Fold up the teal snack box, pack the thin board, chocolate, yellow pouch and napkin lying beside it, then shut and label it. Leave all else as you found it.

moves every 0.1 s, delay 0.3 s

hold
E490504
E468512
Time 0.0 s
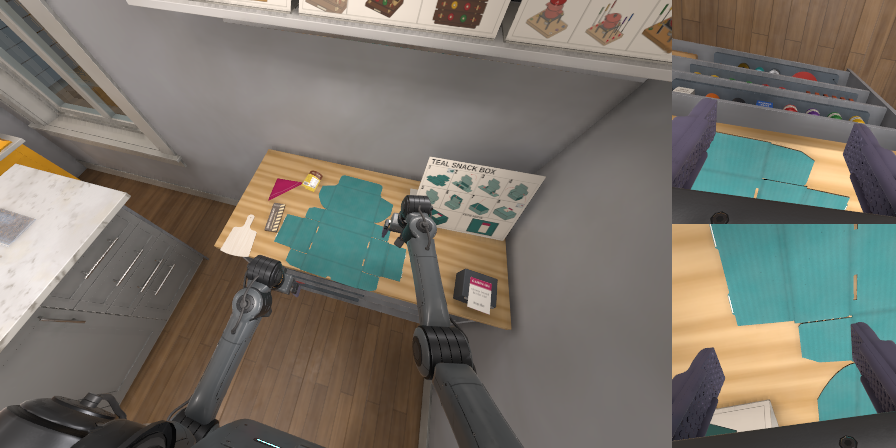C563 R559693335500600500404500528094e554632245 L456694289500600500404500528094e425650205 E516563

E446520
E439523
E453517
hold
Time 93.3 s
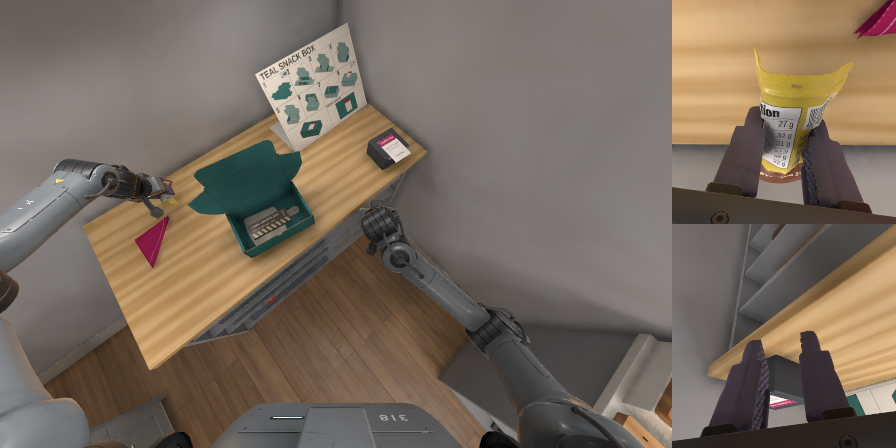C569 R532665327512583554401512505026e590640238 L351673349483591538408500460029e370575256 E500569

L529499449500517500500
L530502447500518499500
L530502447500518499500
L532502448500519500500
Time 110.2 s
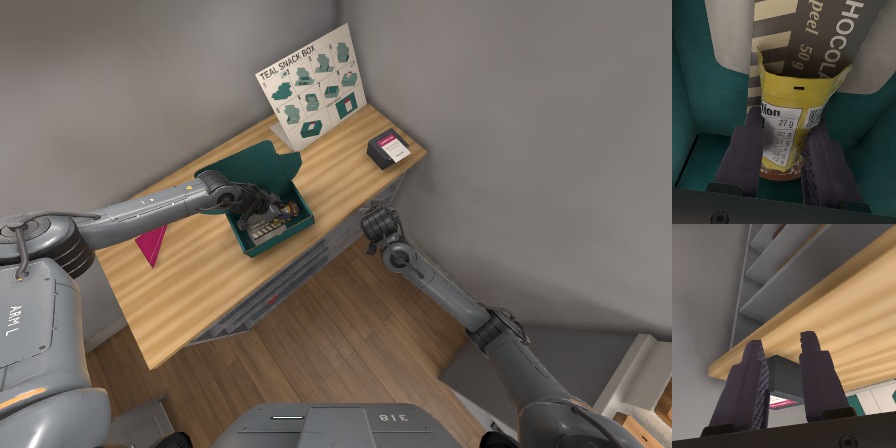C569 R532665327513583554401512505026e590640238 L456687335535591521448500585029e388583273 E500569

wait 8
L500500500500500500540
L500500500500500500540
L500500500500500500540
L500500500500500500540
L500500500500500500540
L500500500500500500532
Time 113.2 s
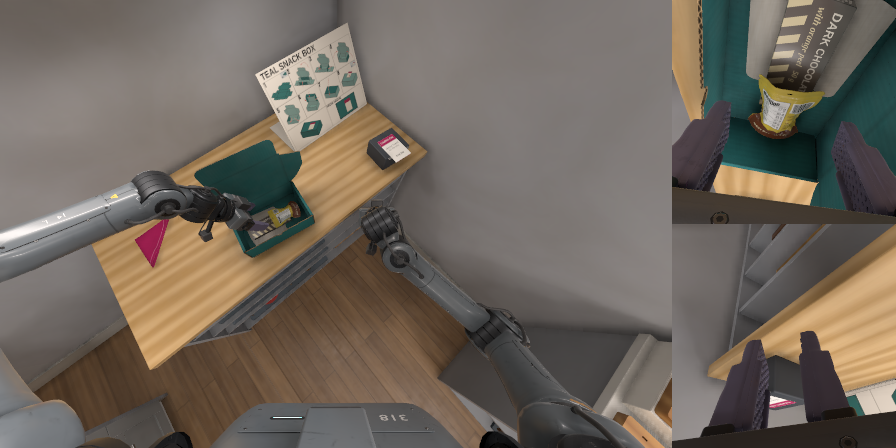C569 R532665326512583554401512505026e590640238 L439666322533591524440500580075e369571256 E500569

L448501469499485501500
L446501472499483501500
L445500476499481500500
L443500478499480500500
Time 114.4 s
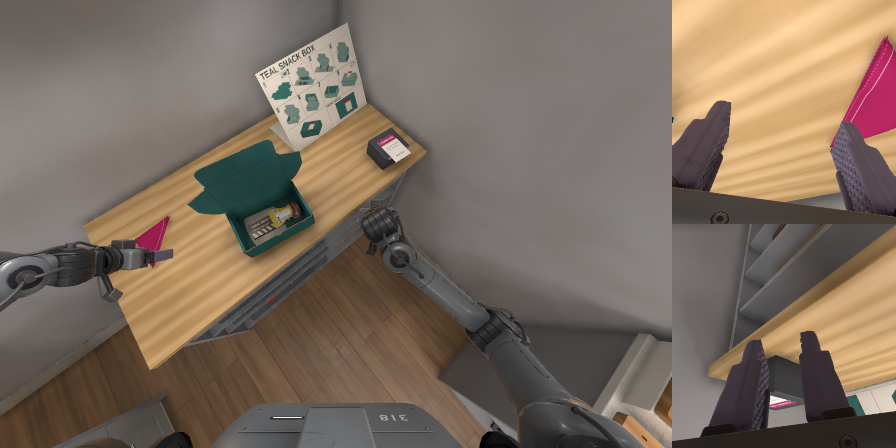C569 R532665326512583554401512505026e590640238 L366667294505593536400502509075e354569202 E500569

L472523515499486501500
L487513508500493501500
hold
hold
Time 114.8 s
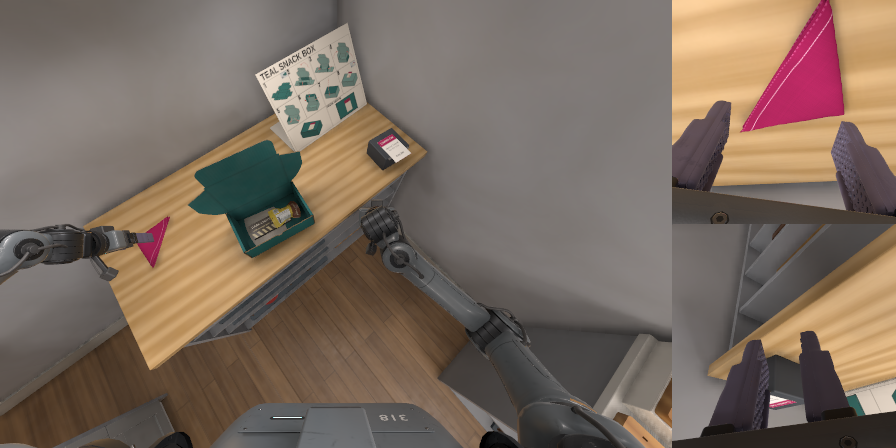C569 R532665327512583554401512505026e590640238 L342673305490594533405501469075e354570215 E500569

hold
L501501500
L500502500500500500475
L498515504
L495531510
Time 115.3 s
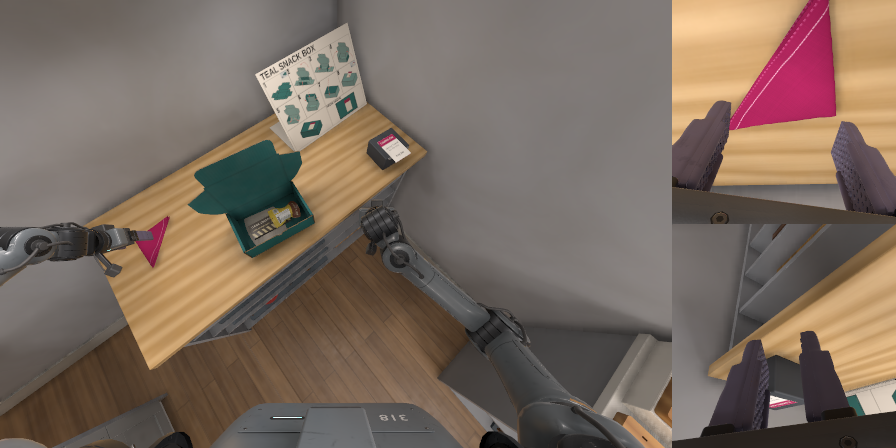C569 R532665327512583554401512505026e590640238 L340675306488594533406500466075e355570219 E500569

L495535513
L496531513e508511531
L497522508
L498511503
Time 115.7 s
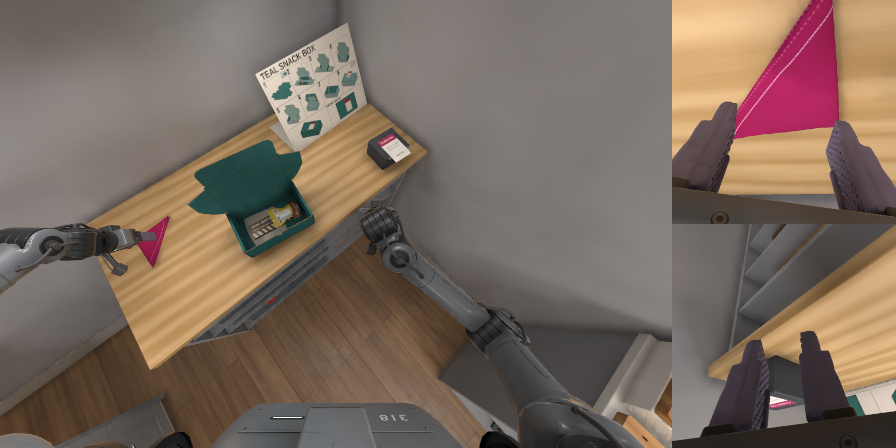C569 R532665326512583554401512505026e590640238 L339682308488594532406500466060e356572225 E500569

L499505499
hold
hold
L500501499500500500497
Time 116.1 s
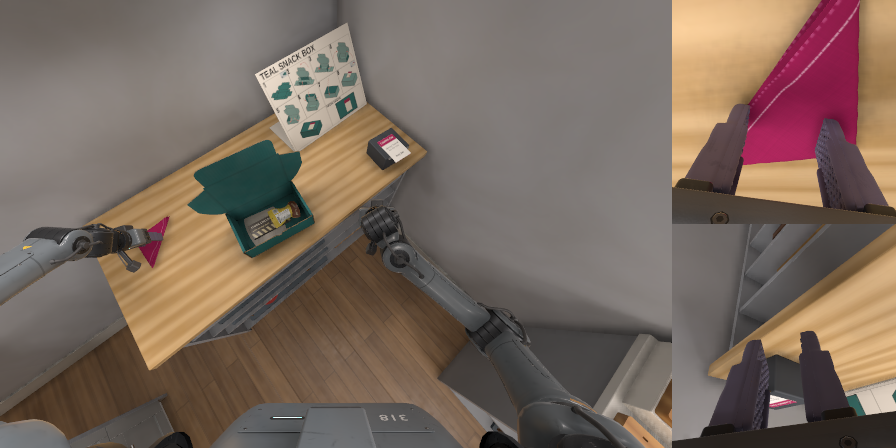C569 R532665327513583554401512505026e590640238 L337692312488594533406500466050e359576234 E500569

hold
hold
hold
L500501500500500500497
hold
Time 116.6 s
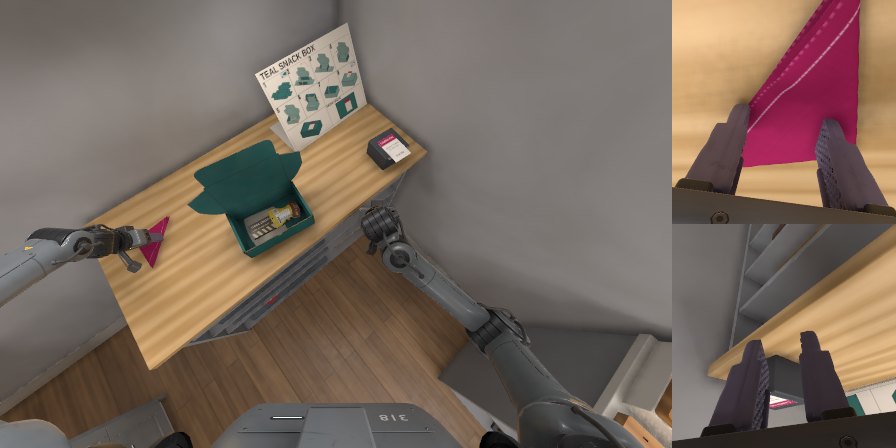C569 R532665327512583554401512505026e590640238 L337692312488594533406500466050e359576234 E500569

L501501500500500500497
hold
L501501500500500500497
hold
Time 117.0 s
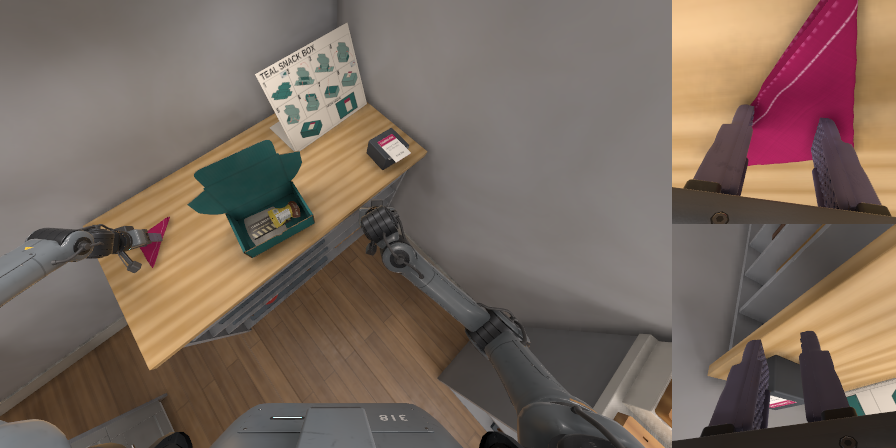C569 R532665327512583554401512505026e590640238 L337692311488594533406500466041e359576234 E500569

L501501500500500500497
hold
L500501500500500499497
hold
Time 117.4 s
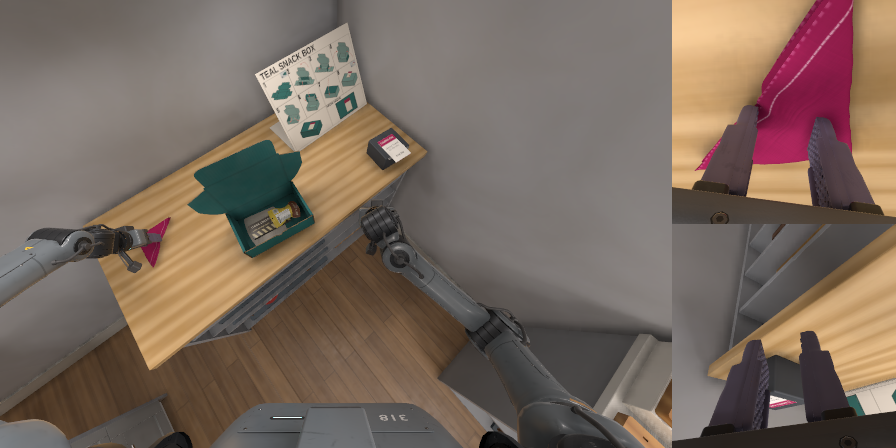C569 R532665327512583554401512505026e590640238 L337692311488594533406500466036e359576234 E500569

L501501500500500500497
hold
L501501500500500500497
hold
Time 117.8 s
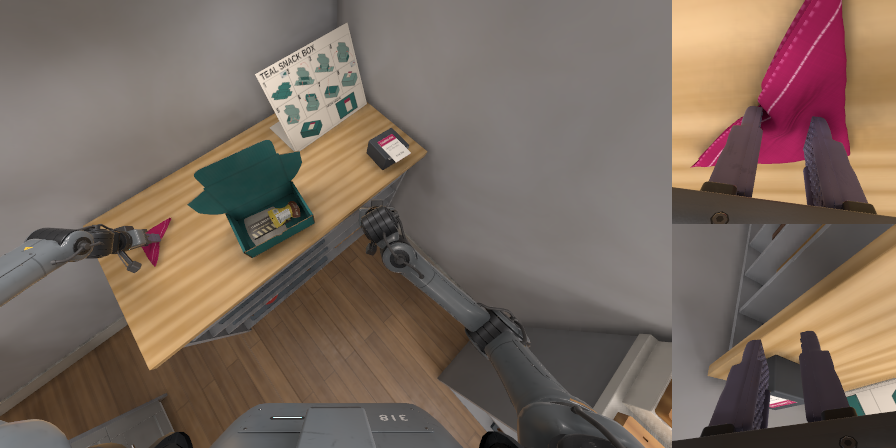C569 R532665327512583554401512505026e590640238 L337692311488594533406500466030e359576234 E500569

L500501500500500500497
hold
L501501500500501500497
hold
